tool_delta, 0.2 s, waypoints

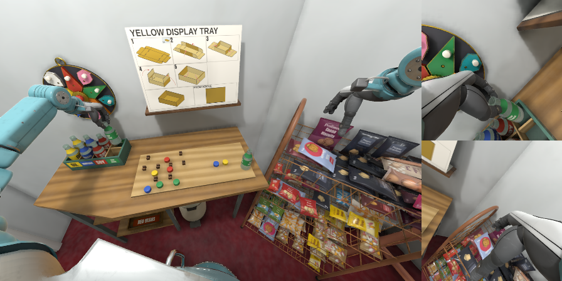R 382 257 354, 0 100 0, 26 0 96, 96, tips 15 -12 123, 21 106 124, 4 106 125. L -491 398 519, -1 100 3, 10 3 -99, 15, tips 16 -32 124, 22 -62 125, 4 -60 125. Base. Camera 595, 0 70 72, 100 0 0

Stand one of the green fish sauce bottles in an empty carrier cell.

R500500500 L500501510500500500486t501486496i499508497m500504498 B500500500
